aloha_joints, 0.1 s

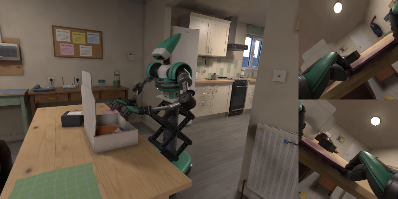R joints 33 44 -68 112 -57 -55 101, 533 -83 817, 78 11 -62, 61 8 79, 0, tips 12 41 124, 21 47 124, 3 46 125, -12 47 122, -28 86 110. L joints 44 53 -81 114 -55 -59 111, 530 123 817, 78 -11 -62, -61 9 -79, 0, tips 15 -42 124, 22 -50 126, 6 -46 125, -13 -47 121, -28 -49 109. Torso joints 219. Base. Camera 911 1266 1205, -47 -86 -21, -88 47 3
[0.763, 0.933, -1.408, 1.994, -0.964, -1.024, 1.930, 0.00, 0.015, -0.042, 0.124, 0.022, -0.050, 0.126, 0.006, -0.046, 0.125, -0.013, -0.047, 0.121, -0.028, -0.049, 0.109, 0.576, 0.771, -1.193, 1.957, -0.988, -0.968, 1.756, 0.00, 0.012, 0.041, 0.124, 0.021, 0.047, 0.124, 0.003, 0.046, 0.125, -0.012, 0.047, 0.122, -0.028, 0.086, 0.110, 0.219, 0.000, 0.000, 0.000]

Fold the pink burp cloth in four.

[0.768, 0.925, -1.403, 1.979, -0.960, -1.014, 1.932, 0.00, 0.020, -0.077, 0.104, 0.018, -0.026, 0.113, 0.005, -0.036, 0.119, -0.013, -0.046, 0.121, -0.028, -0.049, 0.109, 0.577, 0.772, -1.193, 1.957, -0.988, -0.968, 1.756, 0.00, 0.021, 0.077, 0.103, 0.018, 0.027, 0.114, 0.005, 0.037, 0.119, -0.012, 0.047, 0.122, -0.028, 0.086, 0.110, 0.219, 0.000, 0.000, 0.000]
